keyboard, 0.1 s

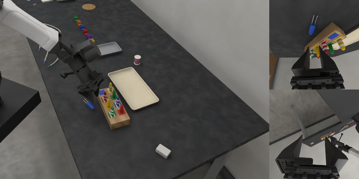R -458 651 201, 46 69 56, -28 -49 83, 75. L -110 710 685, 54 82 -20, 44 -7 90, 32. Camera 780, 5 69 72, 100 -8 0

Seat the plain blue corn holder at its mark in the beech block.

L> a6 f8 w3 k2 e5
